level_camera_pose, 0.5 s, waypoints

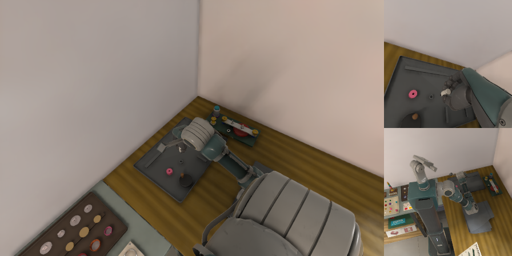R -43 560 396, 0 100 1, -43 -1 90, 7, tips 15 35 124, 25 57 126, 6 56 125, -10 42 56, -22 41 51. Base. Head -46 48. Camera 683, 0 74 67, 100 0 0
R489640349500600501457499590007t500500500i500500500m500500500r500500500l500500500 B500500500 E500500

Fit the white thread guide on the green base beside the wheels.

R514637367500600501448499585000t502515495i497490496m500494497r499502500
